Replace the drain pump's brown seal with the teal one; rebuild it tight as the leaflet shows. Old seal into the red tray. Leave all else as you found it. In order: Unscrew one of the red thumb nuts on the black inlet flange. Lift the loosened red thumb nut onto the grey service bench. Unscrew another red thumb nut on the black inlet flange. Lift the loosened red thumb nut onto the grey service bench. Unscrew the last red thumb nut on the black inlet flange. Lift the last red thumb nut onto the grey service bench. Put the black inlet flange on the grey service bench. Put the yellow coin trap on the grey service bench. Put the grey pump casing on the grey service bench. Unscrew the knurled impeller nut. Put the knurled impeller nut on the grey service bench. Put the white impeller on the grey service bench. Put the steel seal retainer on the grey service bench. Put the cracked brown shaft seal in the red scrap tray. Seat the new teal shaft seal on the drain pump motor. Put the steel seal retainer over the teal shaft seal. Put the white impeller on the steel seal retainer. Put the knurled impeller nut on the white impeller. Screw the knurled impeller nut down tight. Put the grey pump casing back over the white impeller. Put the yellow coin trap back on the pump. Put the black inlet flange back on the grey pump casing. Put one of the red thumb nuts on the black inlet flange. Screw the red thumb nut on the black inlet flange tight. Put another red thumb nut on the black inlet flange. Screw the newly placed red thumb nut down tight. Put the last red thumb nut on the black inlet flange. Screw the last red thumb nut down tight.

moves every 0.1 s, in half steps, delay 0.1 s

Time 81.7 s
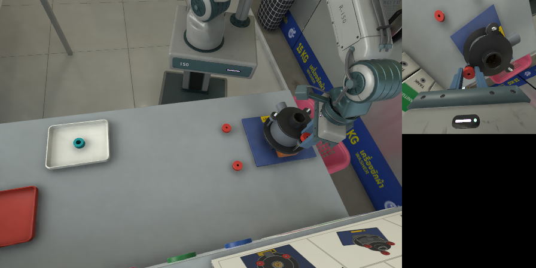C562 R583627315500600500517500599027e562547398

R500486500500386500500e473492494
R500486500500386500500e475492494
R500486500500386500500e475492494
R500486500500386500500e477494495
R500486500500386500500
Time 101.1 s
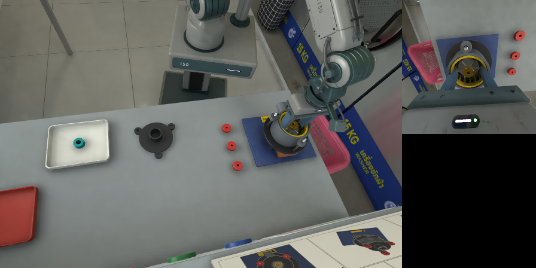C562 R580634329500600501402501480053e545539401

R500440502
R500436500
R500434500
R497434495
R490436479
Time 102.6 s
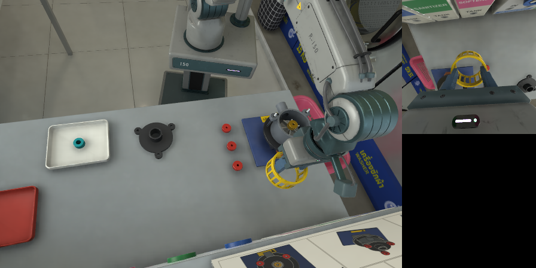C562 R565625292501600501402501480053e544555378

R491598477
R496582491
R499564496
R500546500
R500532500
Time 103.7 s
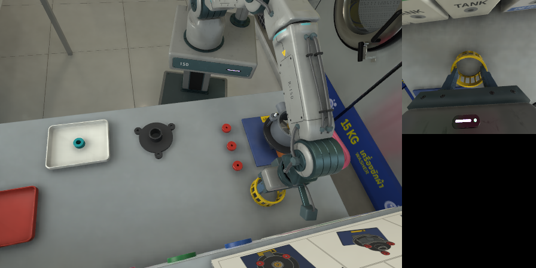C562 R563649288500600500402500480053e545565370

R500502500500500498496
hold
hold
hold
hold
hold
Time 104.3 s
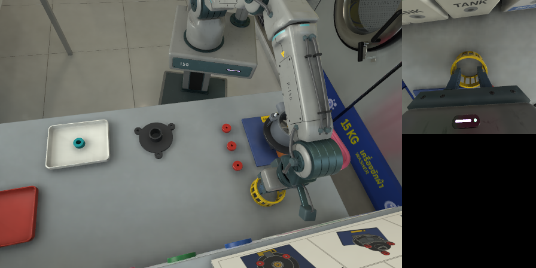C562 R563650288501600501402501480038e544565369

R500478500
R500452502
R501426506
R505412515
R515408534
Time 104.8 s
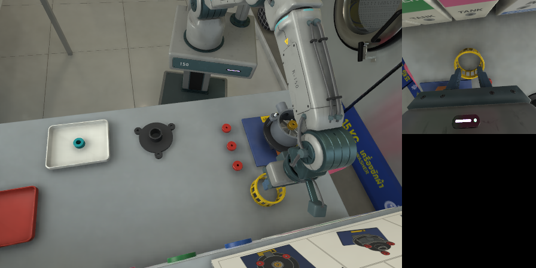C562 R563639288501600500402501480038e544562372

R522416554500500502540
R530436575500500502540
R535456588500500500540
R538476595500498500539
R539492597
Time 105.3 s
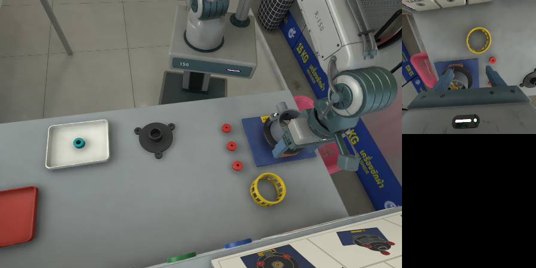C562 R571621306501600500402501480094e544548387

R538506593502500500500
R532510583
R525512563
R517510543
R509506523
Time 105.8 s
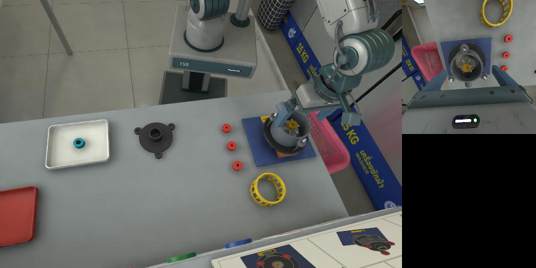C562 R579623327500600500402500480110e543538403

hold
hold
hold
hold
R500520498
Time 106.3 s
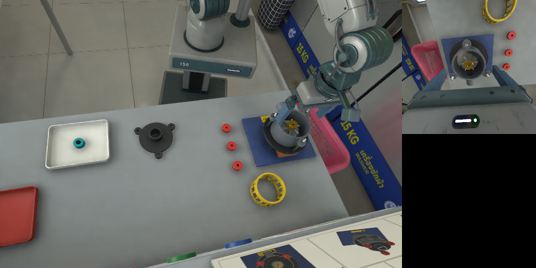C562 R580624329500600500402501480110e543537404

R500538498
R500550498
R498548500
R498544500
R500538500
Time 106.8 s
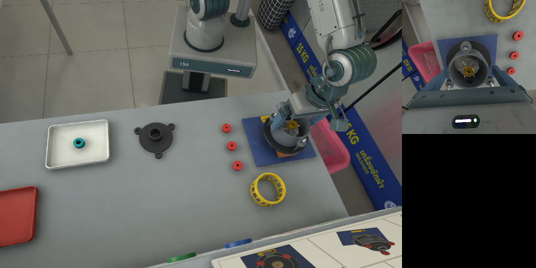C562 R580634328500600501402500480110e545539401

R500524500
hold
hold
R500498502500500498460
R500500502500500498460
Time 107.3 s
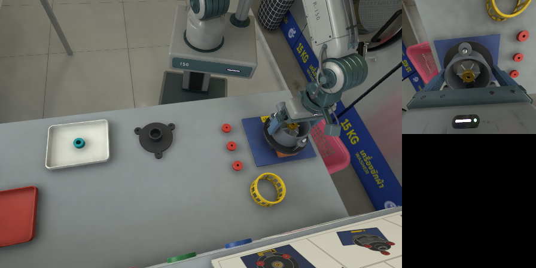C562 R580638328501600500402501480110e546540399

R500500500500500500460
R498500500500500502490
R498500500500500500490
R500500500500500500490
hold
hold
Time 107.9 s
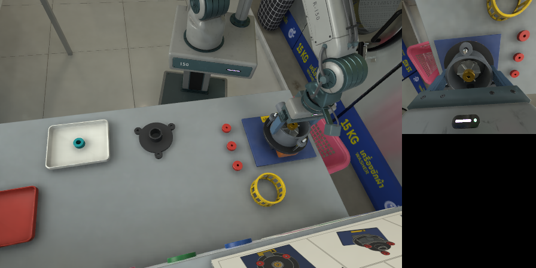C562 R580638328501600501402501480095e546540399

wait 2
R498478500
R498454500
R498436500
R500432500
R500430500
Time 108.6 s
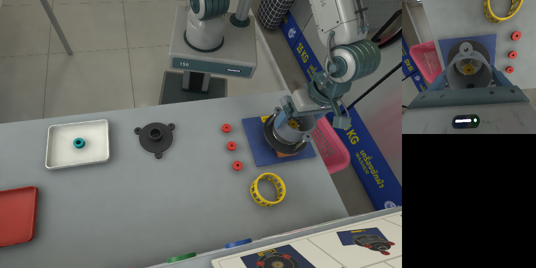C562 R580628328501600500402501480095e544538402

R496430499
R481438492
R461450481
R434470466
R414488456
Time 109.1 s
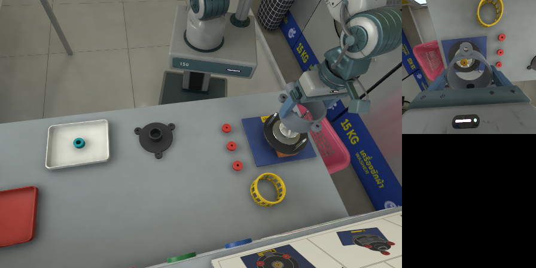C562 R574613326501600500402501480095e541536405

R404502451
R402512451
R404518453e484512470
R406524454
R408528454
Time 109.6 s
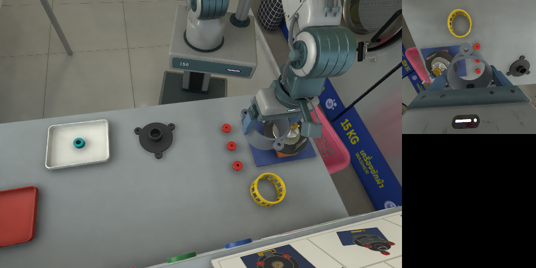C562 R549615313501600501402501480095e535538399

R406532452
R406536454
R410540455
R411544457
R413548458
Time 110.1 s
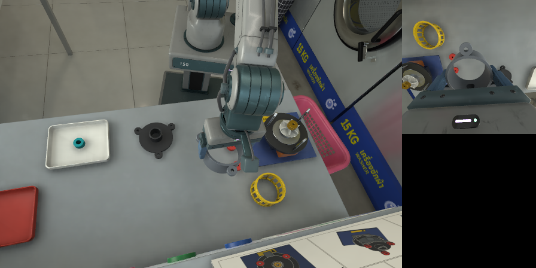C562 R525624301501600501402501480095e529544388

R417554458
R421560461
R430568466
R441572470
R463566481
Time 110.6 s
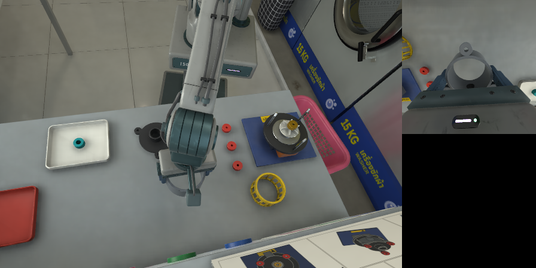C562 R504641291501600501402501480095e520555375

R481554492
R495540497
R498532500
R500518500
hold
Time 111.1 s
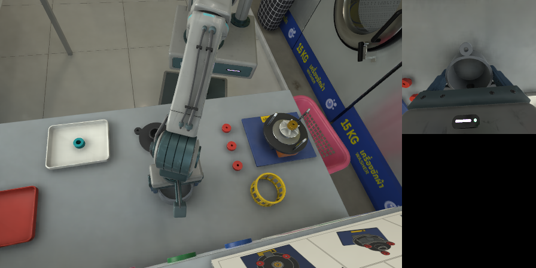C562 R500653289501600500402501480096e517561369

hold
R502504500500500500514
hold
hold
hold
hold
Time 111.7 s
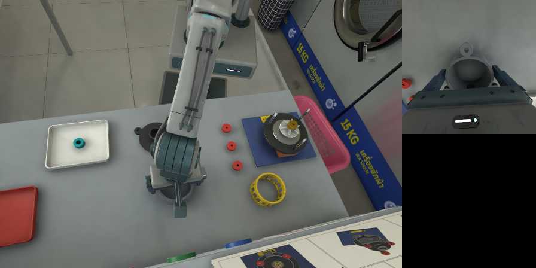C562 R500653289501600500402501480109e517562369

hold
R500482500
R500464502
R500450502
R502446502500506500500
R522444511502534500500
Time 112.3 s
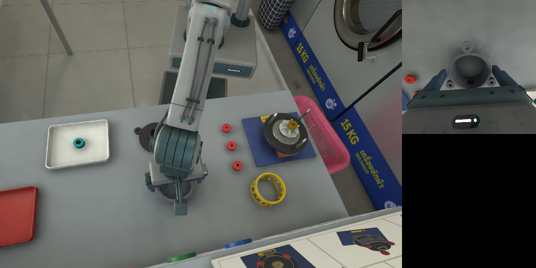C562 R500645289501600500402501480109e517559371

R546444523502564500500
R572448535500588500500
R585454542500600500460
R594460546502604500460
R596466549502606500460
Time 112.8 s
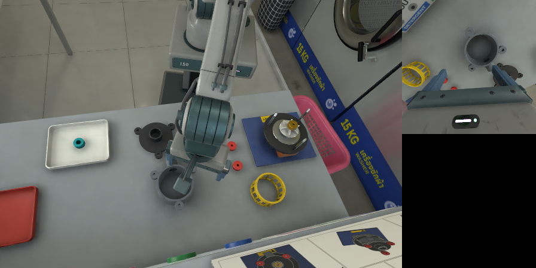C562 R514633296501600500408501539101e527550380

R596470549502606500467e566472552
R598470549502606500500
R599474549502606500500
R598476549502606500500
R598480549502606500500
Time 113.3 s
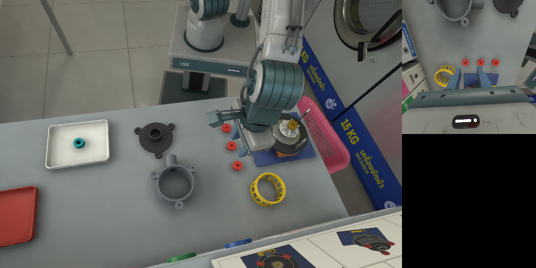C562 R540625308501600500480500598038e543543393

R599482549502606500500
R599486549502606502500
R597490551502604502500
R592498546500598500500
R581504541500588500500
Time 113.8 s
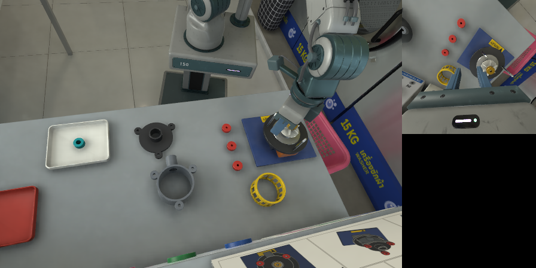C562 R566621322500600501569499572038e555540406

R557514529500566500500
R535520516500546500500e534510514
R515514507502524500500e525510506
hold
R500500500
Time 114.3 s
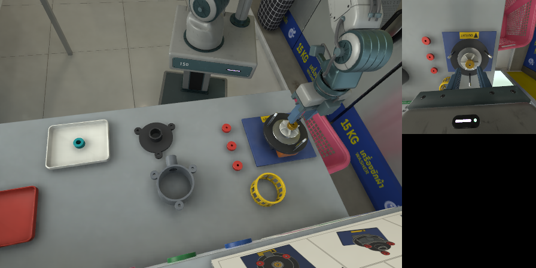C562 R580624328501600501596499526038e564542412

hold
hold
R500514502e512504503
R501528504498500500500e523512505
R502538502e532516503
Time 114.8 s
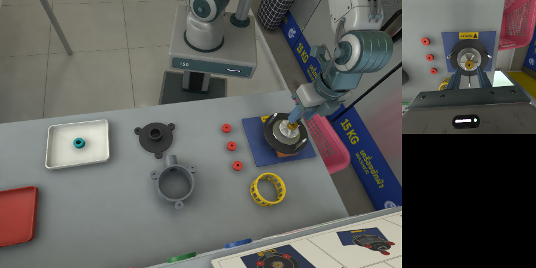C562 R580625329501600501596499526038e566543412

R500536500e531518499
R498534500e523516497
R500528500
R500516502
hold
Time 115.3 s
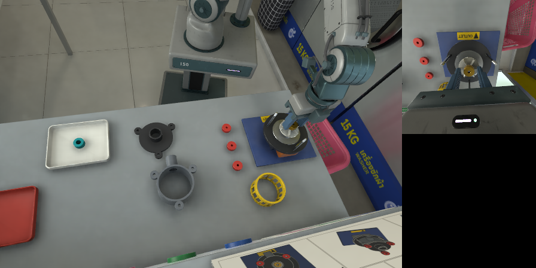C562 R580634329501600500596499526038e572546412

R500500500
R500498500500500500462
hold
hold
R498500500
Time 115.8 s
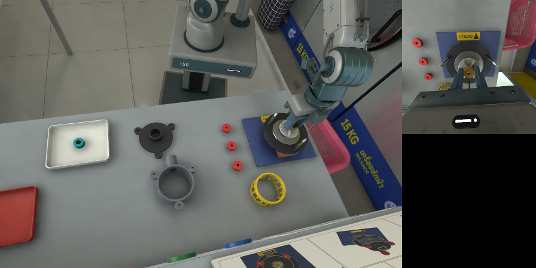C562 R580634329501600500596499526025e572546412

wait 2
R500500500500454500500
R500500500500406500500
R500500500500386498500
R500500500498386498500
R500500500498386498500
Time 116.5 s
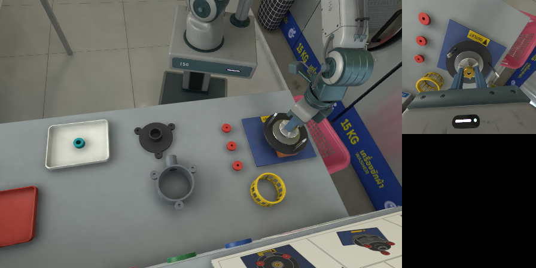C562 R580634329500600500569499572025e567544410

R500500500500386498500
R500500500500386500500
R500500500500386498500
R500500500500386498500
R500500500500386500500
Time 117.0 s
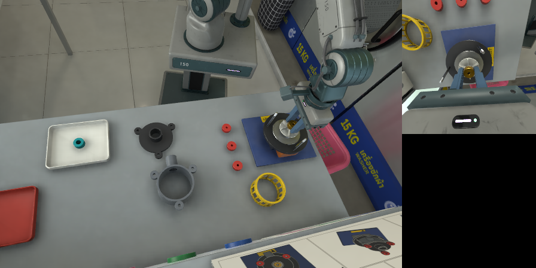C562 R580634329501600500463500593025e557541406

R500500500498386500500e481494494
R500500500498386498500
R500498502498386498500
R500498502498386498500
R500498502500386498500
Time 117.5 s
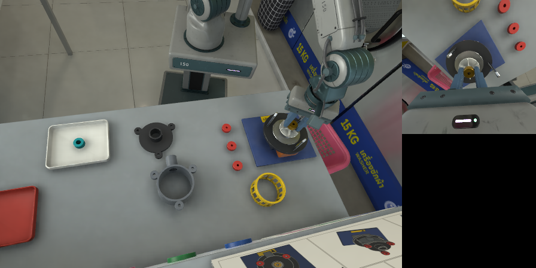C562 R580634329501600500403500524025e553540404

R500498502500386500500
R500498502500386498500
R500498502500386498500
R500498502498386498500
R500498502498386498500
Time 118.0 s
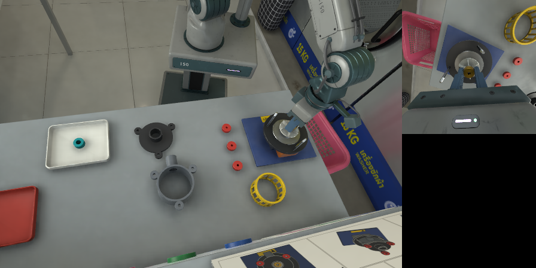C562 R580634329500600500438501421025e546539401

R498498502500386500500e487500495
R498500500500386500500
R498500500500386500500
R498500500498386500500
R498500500498386500500
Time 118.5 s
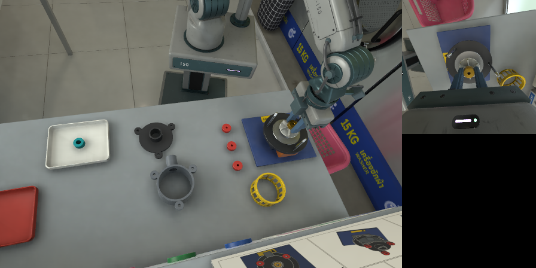C562 R580634329501600501537500407025e541539399

R498500500498386500500
R498500500498386500500
R500500498498386500500
R500500498498386498500
R500500498498390498500
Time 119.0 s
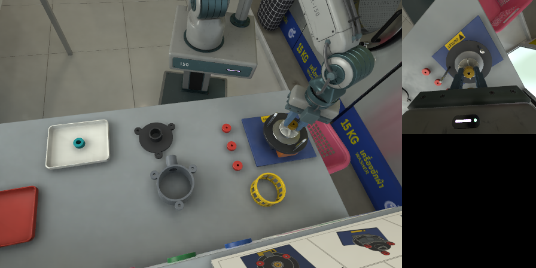C562 R580634329500600501599500485025e536540396

R500500498498404498500e487500495
R500500498498422498500e483502492
R500500498498450498500e474504486
R500500498498474498500e471506483
hold
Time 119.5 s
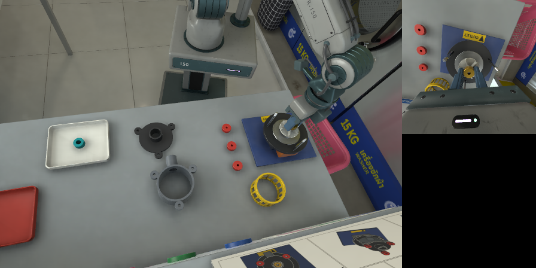C562 R580634329500600501586500550025e532540394

hold
R500500498500500498500
hold
hold
R500500498500502500510
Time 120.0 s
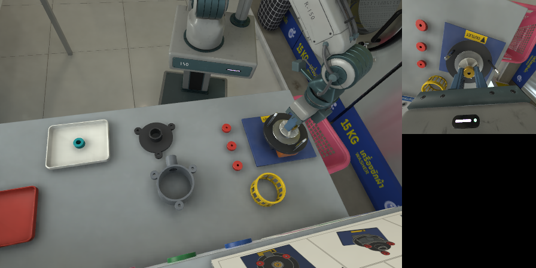C562 R580634329501600500584499555025e529541392

R500500498500502500509
R502500500500508498500
R500500500500546498500
R500500500500590500500
R502500500500610500500
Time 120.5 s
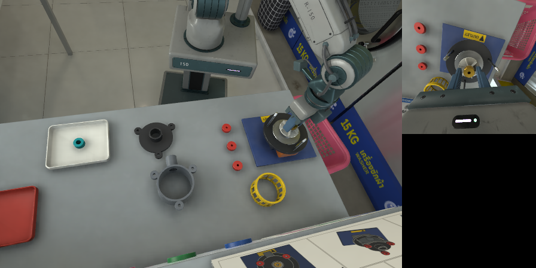C562 R580634329501600500590499543034e530541393

R502498502500614500500
R498498500500614500500
R498500500502614500500
R500500500502614500500
R500500500500614500500
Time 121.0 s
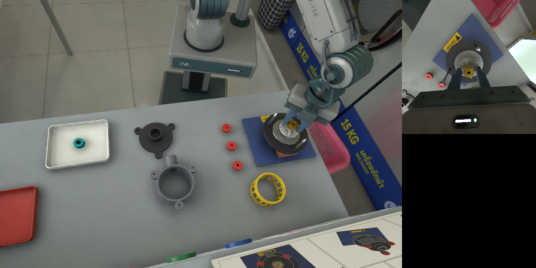C562 R580634329501600500583499444034e535539396

R500500500500614500500
R500500500502614500500
R500500500502614500500
R500500500500614500500
R500500502500614500500
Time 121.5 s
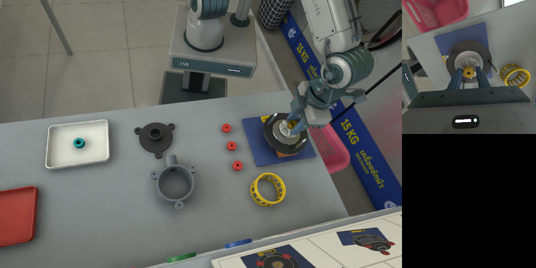C562 R580634329501600500483501401034e541539399

R500500502502614500500
R500500500502614500500
R500500500502614500500
R498500500502614500500
R500500500500614500500
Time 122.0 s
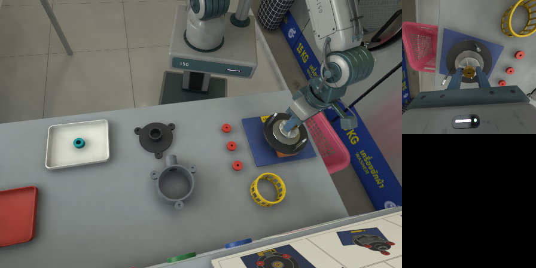C562 R580634329501600500410501456034e545539401

R500500500500614500500e526502514
R500500500502614500500
R500500500502614500500
R500500500500614500500
R500500502500614500500
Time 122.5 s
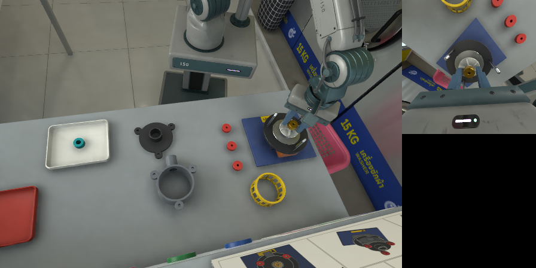C562 R580634329501600501417500555034e551540404

R500500500502614500500
R500500500502614500500
R500500500500612502500
R498500500500612502500
R500500500502614500500
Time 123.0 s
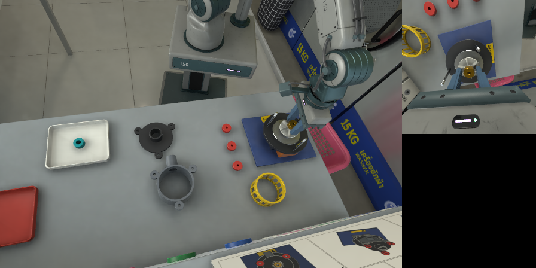C562 R580634329501600500506500600034e557540406

R500500500502614500500
R500500500500612500500
R498500500500596500500e530510513
R498500500500578500500
R500500500502550502500
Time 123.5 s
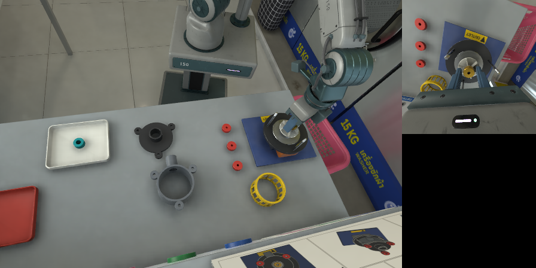C562 R580634329501600500590499543034e565543410

R500500500500526500500
Re509504504
R498500502500502500500
hold
R500500500500500500466
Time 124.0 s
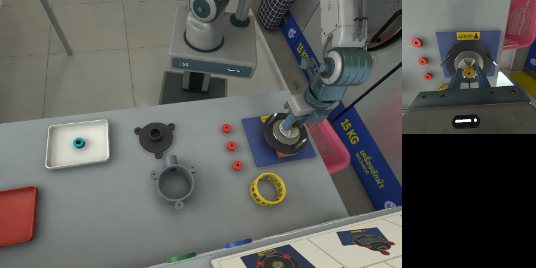C562 R580634329501600500596499526034e567544410

hold
hold
hold
R500500500500492500500
R500500500500454500500
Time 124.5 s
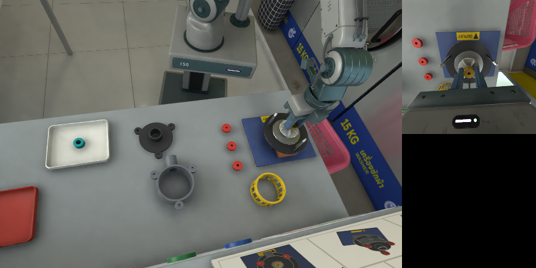C562 R580634329501600500596499527024e567544410

R500500500498410500500
R500500500498390500500
R500500500498386500500
R500500500498386500500
R500500500498386500500
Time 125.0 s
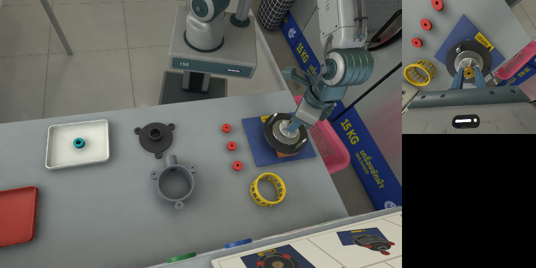C562 R580634329501600500544499590024e561542408

R500500500500386498500
R500500500500386498500
R500500500498386498500
R500500500498386498500
R500500500498386498500
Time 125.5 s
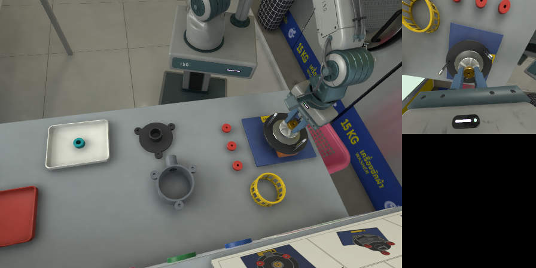C562 R580634329501600500436500577024e553540405

R500500500498386498500
R500500500498386498500
R500500502498386500500
R500500502498386498500
R500500502500386498500
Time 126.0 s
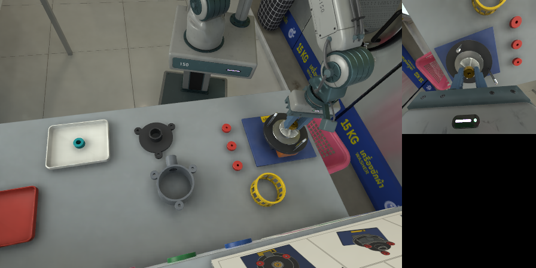C562 R580634329501600500400501493024e548539403

R500500502500386500500e487498493
R500500502500386500500
R500500502500386500500
R500500500500386500500
R500500500500386500500
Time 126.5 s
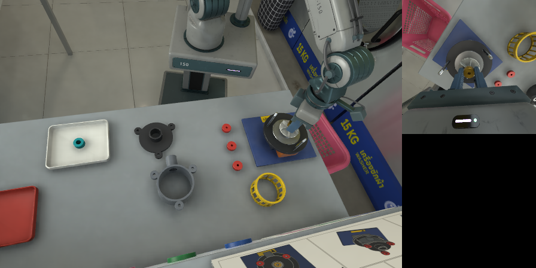C562 R580634329501600500465501406024e543539400

R498500500498386500500
R498500500498386498500
R498500500498386498500
R500500500498386500500
R500500500498386500500
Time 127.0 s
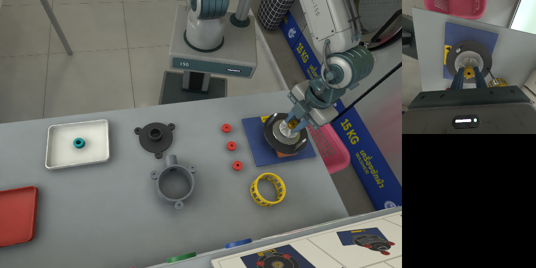C562 R580634329501600501564500423024e537539397

R500500500498386500500
R500500498498386500500
R500500498498386498500e483502492
R500500498498390498500
R500500498498404498500
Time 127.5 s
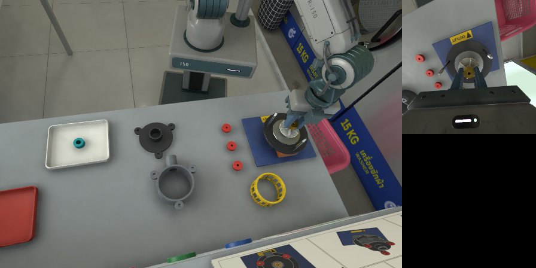C562 R580634329500600501599500516024e532540394

R500500498498422498500
R500500498498450498500
R500500498498474498500
hold
hold
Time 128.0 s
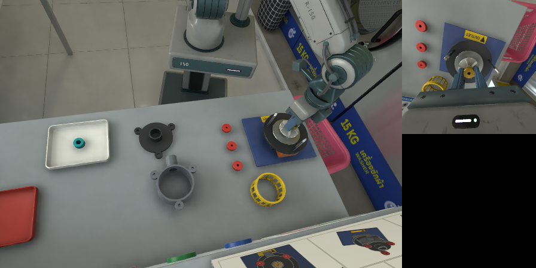C562 R580634329500600500584499554024e530541393

hold
R500498498500500498510
R500498498500500498509
hold
hold
R500502502500526500500
